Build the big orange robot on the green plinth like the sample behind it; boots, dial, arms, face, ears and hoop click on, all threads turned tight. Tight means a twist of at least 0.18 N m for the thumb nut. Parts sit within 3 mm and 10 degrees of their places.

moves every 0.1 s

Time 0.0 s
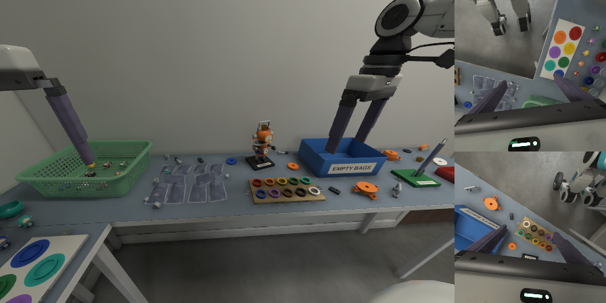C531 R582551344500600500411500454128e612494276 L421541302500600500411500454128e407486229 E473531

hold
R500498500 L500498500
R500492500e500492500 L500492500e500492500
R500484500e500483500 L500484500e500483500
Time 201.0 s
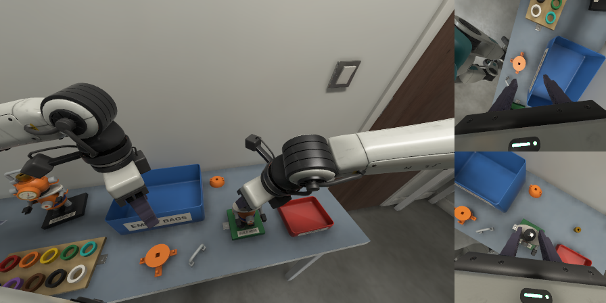C540 R515599314478592534584500554045e598514274 L450591300499600499435500576071e378536285 E513540

R506465499 L499505486493492507508
R515456497498500499500 L499525476488486512500
R528458495496500498500 L499542471484482515500
R541469493495500497500 L500550471483482514500
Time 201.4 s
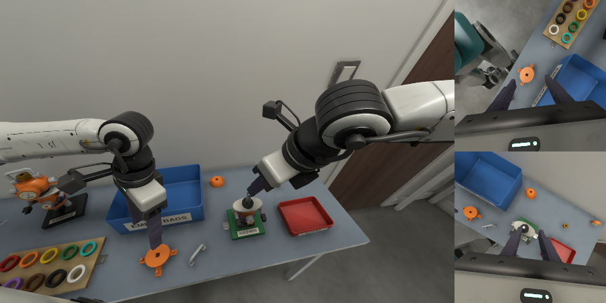C540 R524582313480593531584500554045e604507265 L450604289483596478420500561079e386539293 E513540

R550482490494500496500 L501547477486486510500
R554493489493500495500 L501537486492492505500e510514507
R556502489493500495500 L500523493497496502500e503507502
R557509489492500495500 L500510498
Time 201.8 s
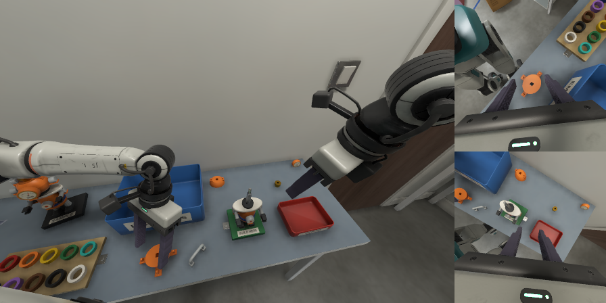C540 R547580308486597522584500554045e617510252 L450618284479591465414500551079e390546297 E513540

R556513488492500495500e521511474
R555514489493500495500
R555513489493500495500
R556514489493500495500
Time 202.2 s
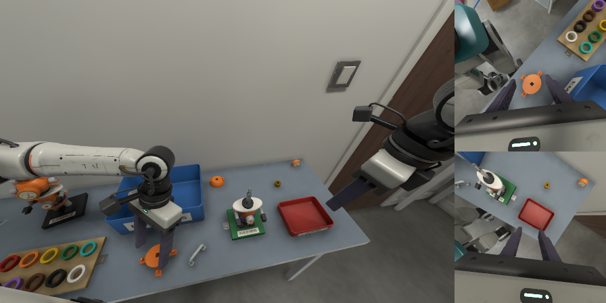C540 R571586303492599511584501554045e626516241 L450618284479592465414500551079e390547297 E513540

R555513489493500495500
R555513489493500495500e509509481
R549511490494500495500
R540509492495500496500
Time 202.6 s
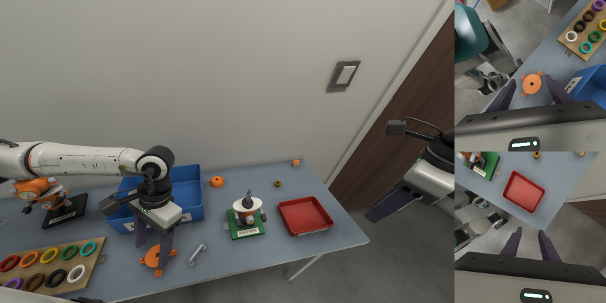C540 R593591299498600502584501554045e631521232 L450618284479592465414500551079e390547297 E513540

R526506495497501497500
R512503498
R502500500500500499500
hold
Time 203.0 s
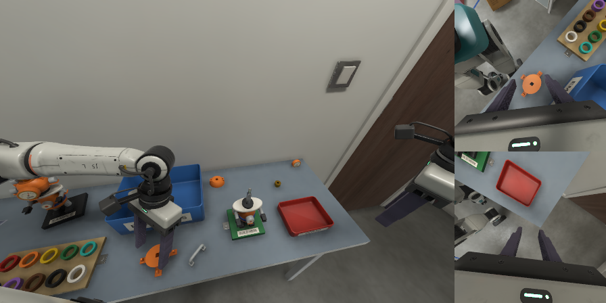C540 R598592298500600500584500554045e632523230 L450618284479592465414500551079e390547297 E513540

hold
hold
L500507501
L500513501
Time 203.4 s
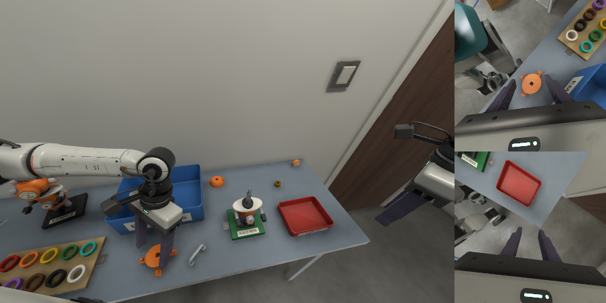C540 R598592298500600500584500554045e632522230 L450620284479592465414500551079e390547297 E513540

L499518501499501500500
L500519501
L500516500500500500500
L500511500
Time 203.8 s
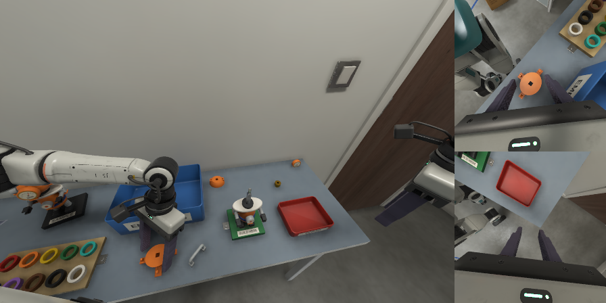C540 R598592298500600500584500554045e632522230 L450627284479591465414500551079e391550297 E513540

L500506500
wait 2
L500499500500500500469
hold
L500500500
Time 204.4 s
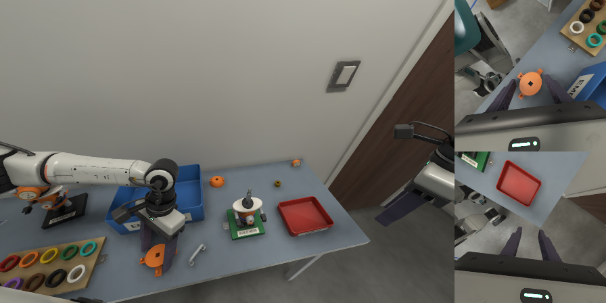C540 R598592298500600500584500554045e632522230 L450628284479591465414500551079e391551297 E513540

hold
hold
hold
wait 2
L501488500
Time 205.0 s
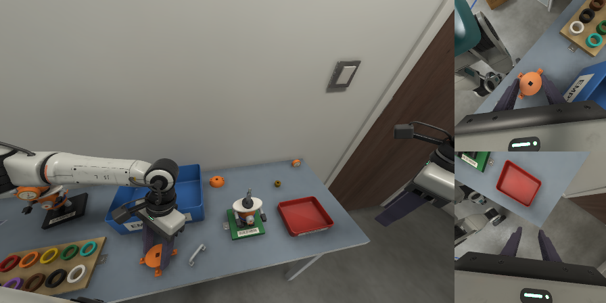C540 R598592298500600500584500554045e632522230 L450628285479591465414500551060e391551297 E513540

L502475500
L509464502
L518457505
L527456507e526482520
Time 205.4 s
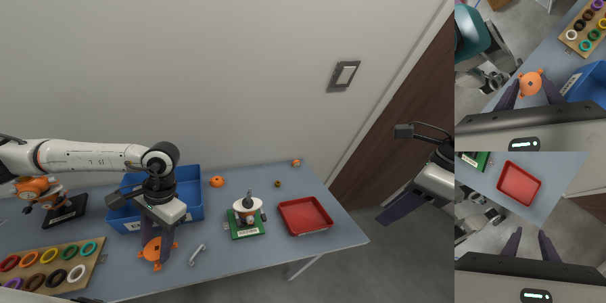C540 R598592298500600500584500554045e632522230 L454613286479591465414500552060e394546300 E513540

L533459508499501500500e531481522
L537463509
Re500499499 L540467509500501500500e540478520
L542469510500501500500e542472517
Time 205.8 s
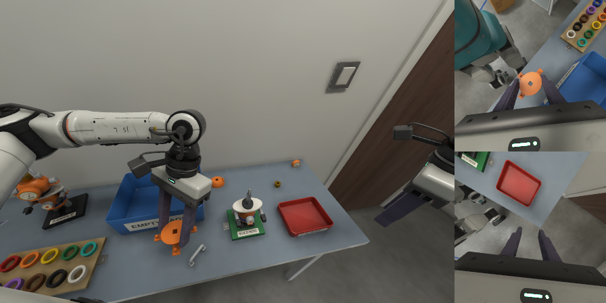C540 R598592298500600500584500554045e632522230 L470597289478591465415500553060e409538310 E513540

L544471510500501500500e544470513
L545472510e545471509
L545474511500501499500e545474505
L545475511e544471500
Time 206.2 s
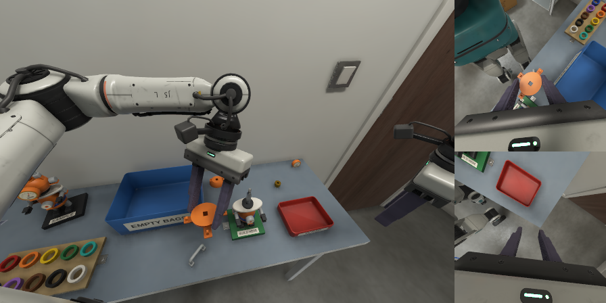C540 R598592298500600500584500554045e632522230 L489584294477591465416500554060e429525314 E513540

L546476511501501499500e546477498
L547477511501501500500e548479494
L545482511500501500500e548481491
L537493510e538491492
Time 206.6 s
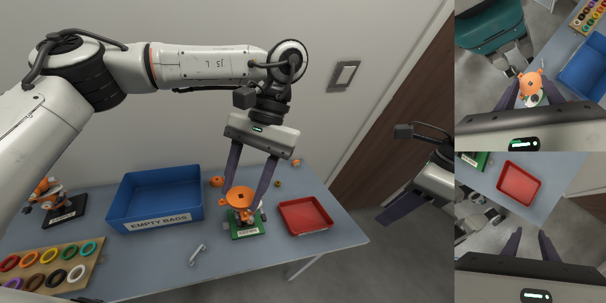C540 R598592298500600500584500554045e632522230 L509575299477591465417500555060e451515312 E513540

L526503507501501499500
L513505504
hold
hold
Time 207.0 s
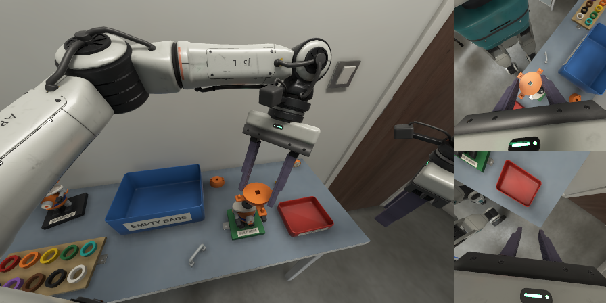C540 R598592298500600500584500554045e632522230 L517575301477591466417500556060e458515310 E513540

hold
L497502514
L495503527500499500500
L495504526
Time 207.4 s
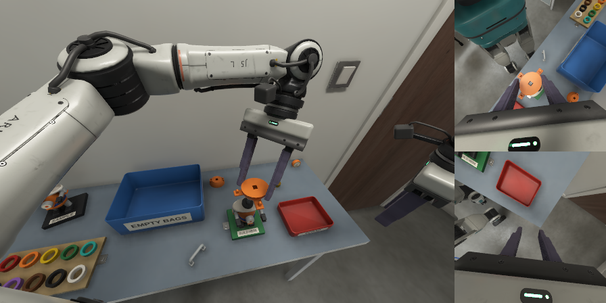C540 R598592298500600500584500554045e632522230 L515576306477591466417500556060e458517311 E513540

L497505517
L498508508
L499512502
L500514500
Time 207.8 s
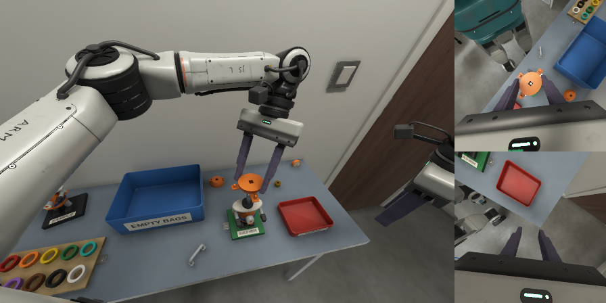C540 R598592298500600500584500554045e632522230 L514580311477591466417500555060e458519312 E513540

L500514500
L500515500
L500518500
L500522500e501508502
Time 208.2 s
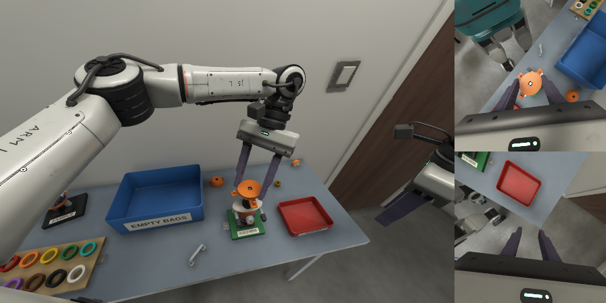C540 R598592298500600500584500554045e632522230 L514587311477591466417500555060e458523313 E513540

L500525500e502509502
L500521500
L500514500
L500506500
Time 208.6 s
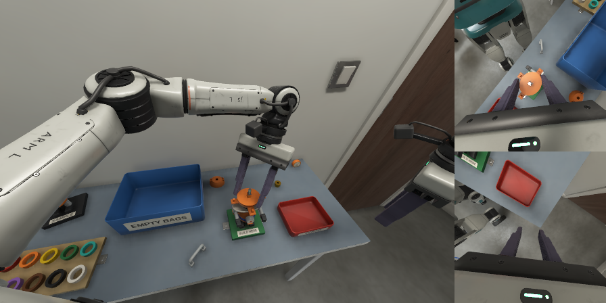C540 R598592298500600500584500554045e632522230 L514596311477591466417500555060e458526313 E513540

hold
hold
L500501500500500500513
hold
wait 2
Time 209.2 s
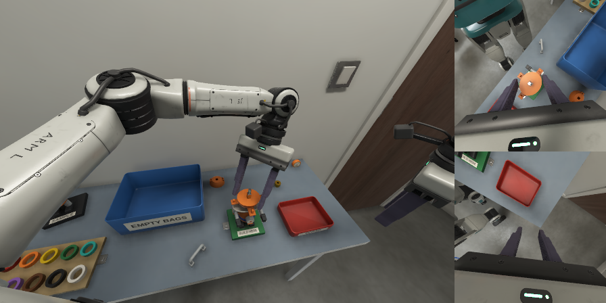C540 R598592298500600500584500554045e632522230 L514596311477591466417500555073e458527313 E513540

hold
hold
L500492500
L500478501500499500500
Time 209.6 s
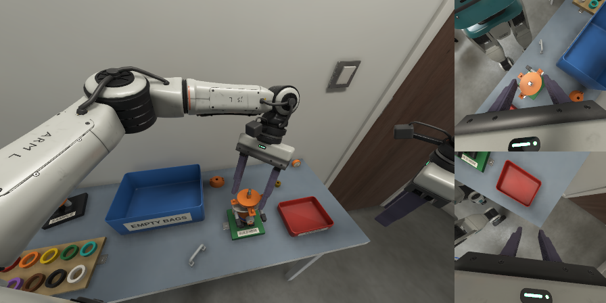C540 R598592298500600500584500554045e632522230 L514594311477591466417500555073e458526313 E513540

L498469505501491499500
L494469512503480498500
L491478518505472498500
L490491521506468499500e468490501
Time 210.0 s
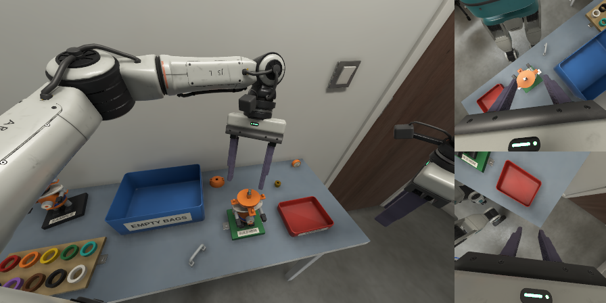C540 R598592298500600500584500554045e632522230 L512583317491594466403500526073e449520313 E513540

L490503522506467499500e468493500
L490509523506467499500e468495499
L489513524506467500500
R500500500 L488514524506467501500
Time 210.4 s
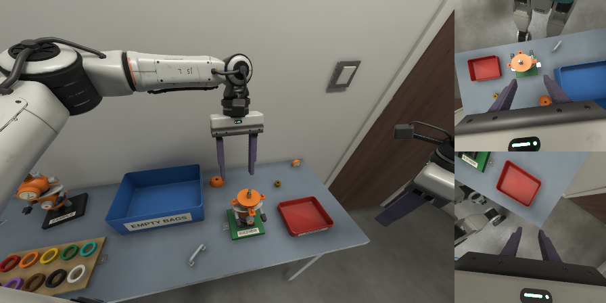C540 R598592298500600500584500554045e632522230 L507587327506597475403500476073e436518313 E513540

L488515523505467502500
L488515524505467503500
L487515524505467503500
L487515524505467504500e491495497
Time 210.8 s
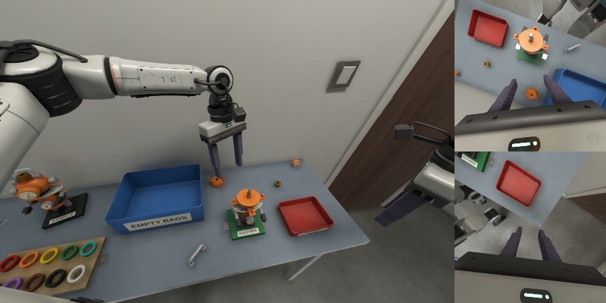C540 R598592298500600500584500554045e632522230 L501594337512598487427500432073e428518312 E513540

L486515524505467505500e495494497
L486515523504467505500e497496498
L485518523503467505500
L485521523503467506500
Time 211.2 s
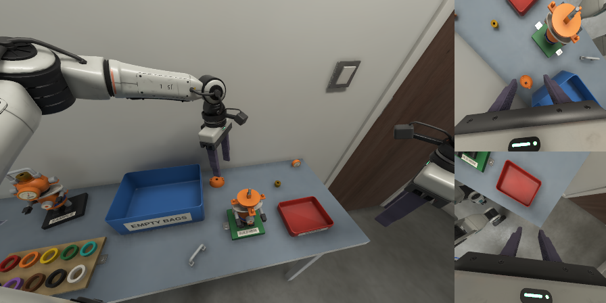C540 R598592298500600500584500554045e632522230 L495601348508600497468500405073e427516311 E513540

L485527521502467506500
L486535521501469506500
L489539516501475505500
L493536509500485503500
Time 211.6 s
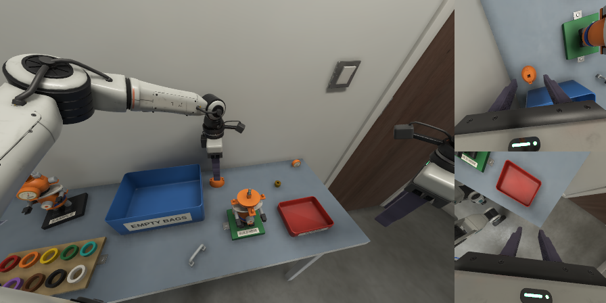C540 R598592298500600500584500554045e632522230 L490616355500600500509500400073e432522314 E513540

L497524504500494501500
L499511501
hold
hold
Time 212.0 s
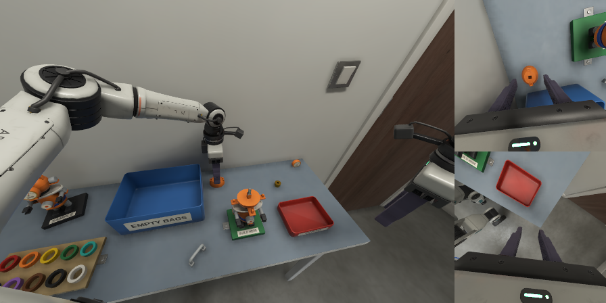C540 R598592298500600500584500554045e632522230 L489621356500600500512500401073e433525315 E513540

hold
L500508500
L500516501e504505501
L499522500
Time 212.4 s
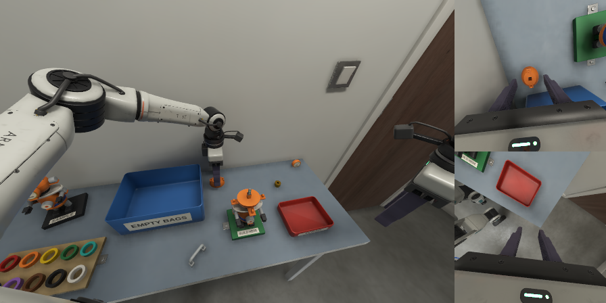C540 R598592298500600500584500554045e632522230 L489625356500600500512500401073e434527315 E513540

L500523500
L500520500
L500514501
L500507500
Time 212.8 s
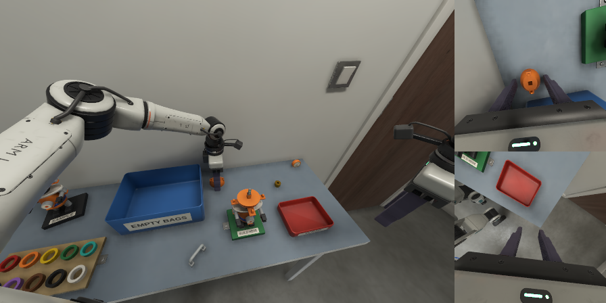C540 R598592298500600500584500554045e632522230 L489633356500600500512500401073e435531316 E513540

L500502500
L500500500
L500500500501500500470
hold
hold
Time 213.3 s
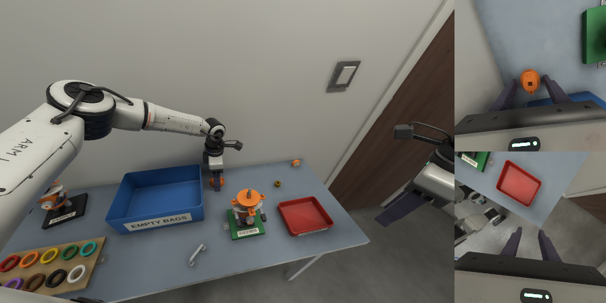C540 R598592298500600500584500554045e632522230 L489633356500600501512501401073e435531316 E513540

hold
hold
hold
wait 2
L500489500
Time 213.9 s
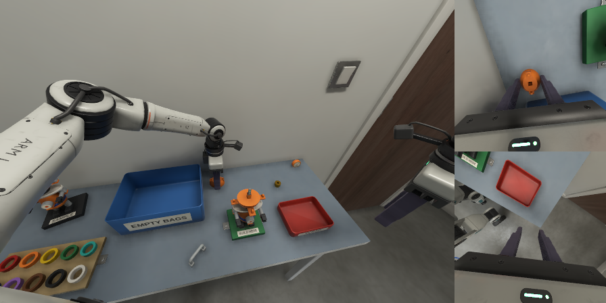C540 R598592298500600500584500554045e632522230 L489633356500600501512501401054e435531316 E513540

L501476498
L504463493
L507456487500499500500
L511454481
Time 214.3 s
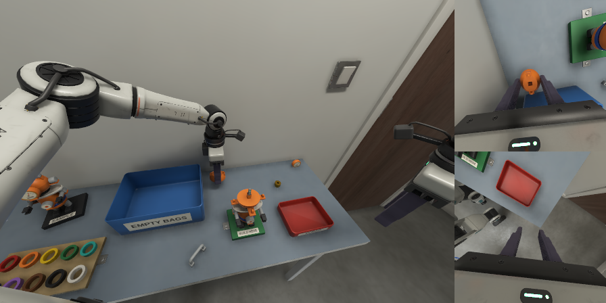C540 R598592298500600500584500554045e632522230 L491619353500600501512501401054e432523314 E513540

L514456475499499500500
L516459471499498500500e503471491
L517462469
L519464466500498500500
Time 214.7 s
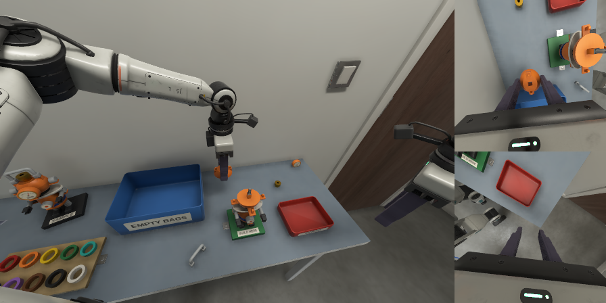C540 R598592298500600500584500554045e632522230 L497600341500600501514501401054e432510310 E513540

L520465465499498500500
L520467465499498500500
L519469466499498500500
L516474471500498500500
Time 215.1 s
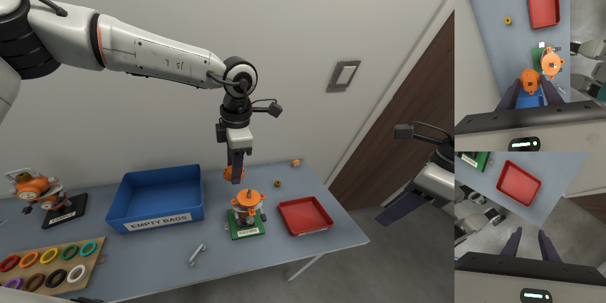C540 R598592298500600500584500554045e632522230 L506586326500600501517501402054e435501306 E513540

L512481479
L506490489
L502497497
hold
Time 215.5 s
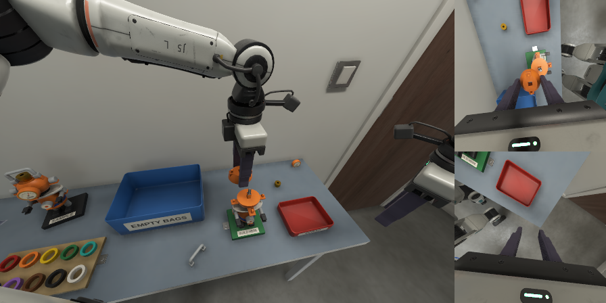C540 R598592298500600500584500554045e632522230 L509581320500600501519501402054e437497304 E513540

L500500500
L501500498
L509502490500499501500
L516503482
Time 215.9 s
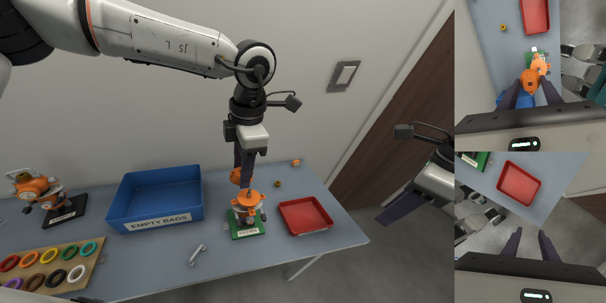C540 R598592298500600500584500554045e632522230 L511581318500600501519501402054e439497304 E513540

L515504483e516495497
L510505488
L505508494
L501511498
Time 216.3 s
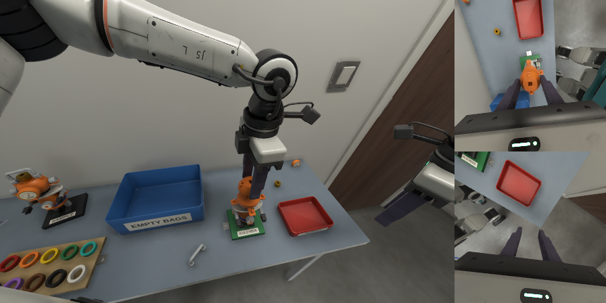C540 R598592298500600500584500554045e632522230 L516584313499600501519501402054e444496303 E513540

L500513500
L500514500
L500515500
L500516500
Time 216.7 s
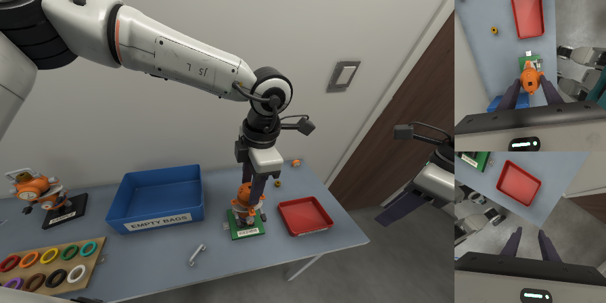C540 R598592298500600500584500554045e632522230 L516590313499600501519501402054e445499305 E513540

L500514500
L500511500
L501506500
hold
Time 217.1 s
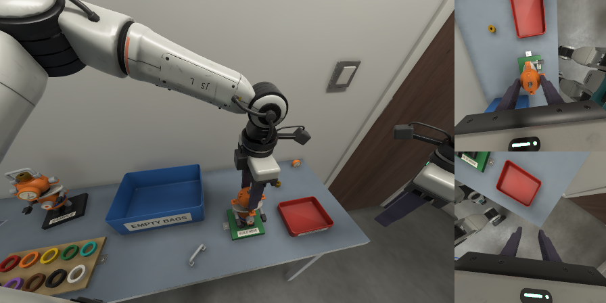C540 R598592298500600500584500554045e632522230 L516594313499600501519501402054e446501306 E513540

hold
L500501500500500500513
hold
hold
hold
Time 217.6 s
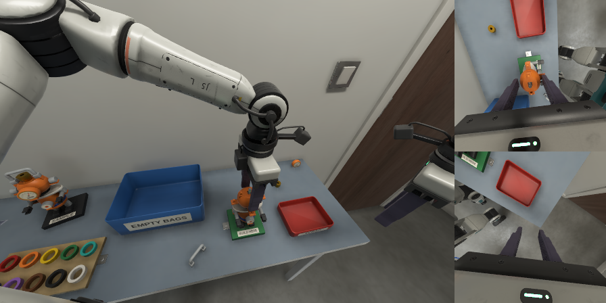C540 R598592298500600500584500554045e632522230 L516595313499600501519501402068e446501306 E513540

hold
hold
R497497503500498500500 L500492500
R493492508500494500500 L500478500
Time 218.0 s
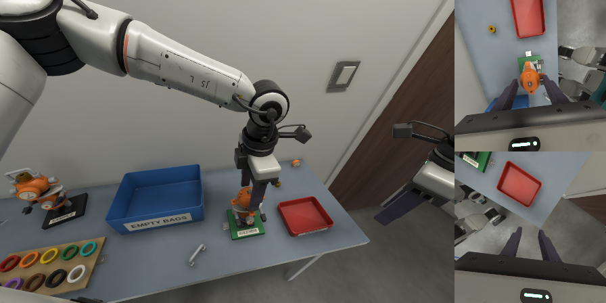C540 R597591299500600500583500556045e631522231 L515592313499600501519501402067e446501306 E513540

R485495519500486500500 L490470503
R474507533500477500500 L471472508e469488492
R465517543500471500500 L457478513e456491492
R462520546500468500500 L450484515e452497492
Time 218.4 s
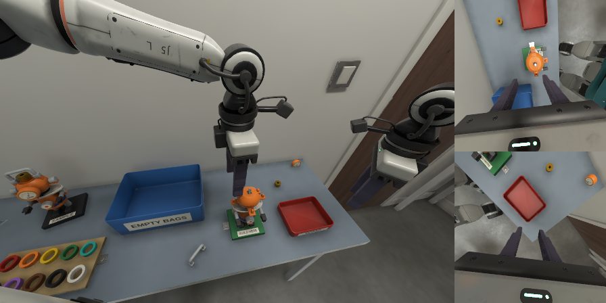C540 R586595313500600499558501581045e625519246 L502581317500600501519501402067e433496302 E513540

R462521547500467500497 L448489514e451502491
R462523547501466500500 L448491514e452505489
R461524547501466500500 L448492515e454507487
R461525548501467500500 L448493515499500500500e457509485
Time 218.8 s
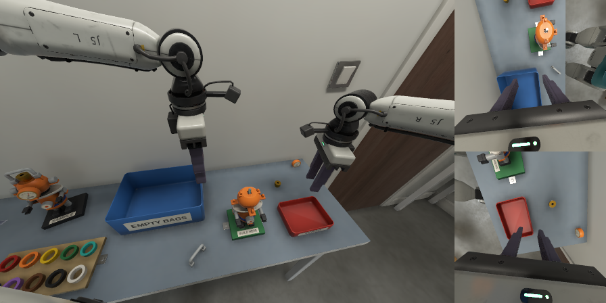C540 R569605334500600498511502599042e609524268 L479577323500600501519501402067e412498297 E513540

R463528546501468500500 L448493515
R465530544502469500500 L447493515
R472529536502475500500 L448493514
R482527524501483500500 L448493514
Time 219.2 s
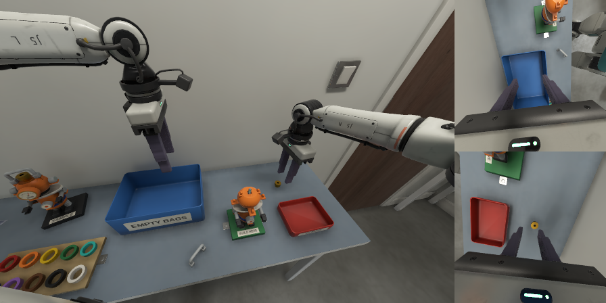C540 R555617350500600499471501596042e588534283 L457574329501600500519500402067e394504290 E513540

R491520513501491500500 L454493513e476511483
L463495511e483508487
R501502502 L476496507e491505493
R501500501501500500500 L489499503
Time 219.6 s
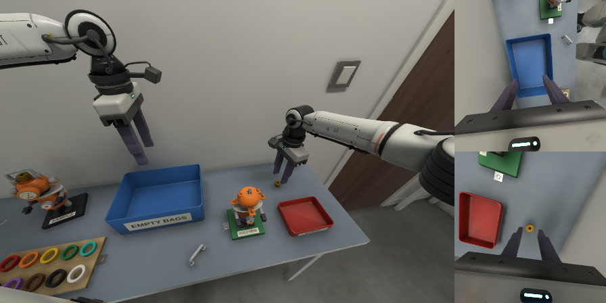C540 R554621352500600500466501594042e583538285 L442572333501600500519500402067e386509284 E513540

hold
hold
hold
hold
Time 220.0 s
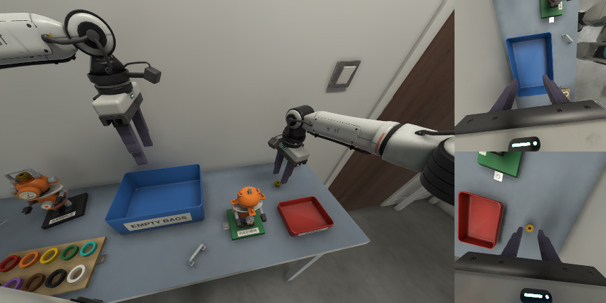C540 R553621352500600500466500594042e584538285 L442572333500600500519500402067e386509284 E513540

R500511499
R500522498
R500525498
R500519500
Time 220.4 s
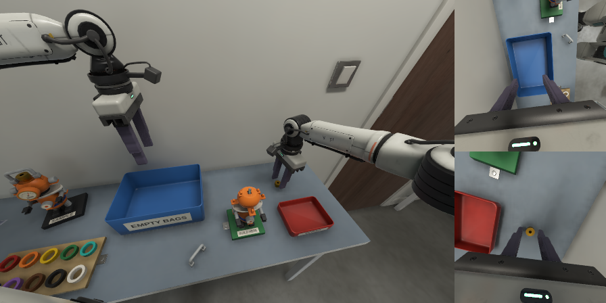C540 R553629352500600500466500594042e583542285 L442572333500600500519500402067e386509284 E513540

R500511500
hold
hold
R500500500500500500470
hold
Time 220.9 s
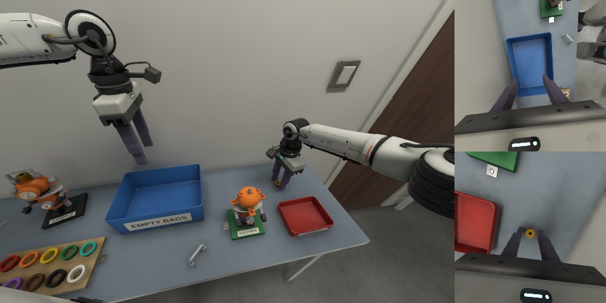C540 R554631352501600500466500594042e583544285 L442572333500600500519500402067e386509284 E513540

hold
hold
hold
hold
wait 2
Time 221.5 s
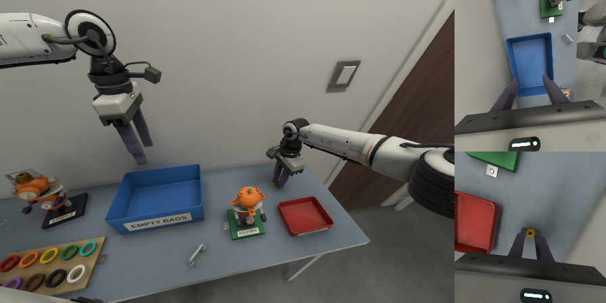C540 R554631352500600500466500594025e583544285 L442572333500600500519500402067e386509284 E513540

R498489498500497500500
R494477494500492500500
R486467487500483500500
R479463480499474500500
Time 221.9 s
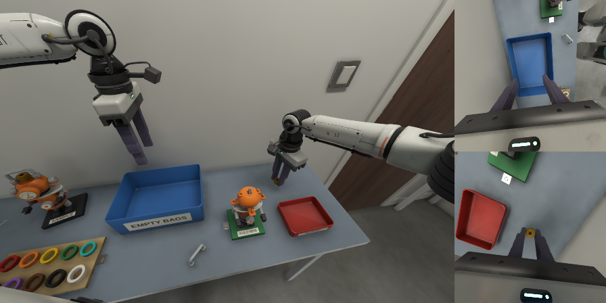C540 R549620348501600501449500586025e586538284 L442572333500600500519500402067e386509284 E513540

R474460477499468500500
R473460476499466500500
R473461475499466500500
R473461475499466500500e499476496
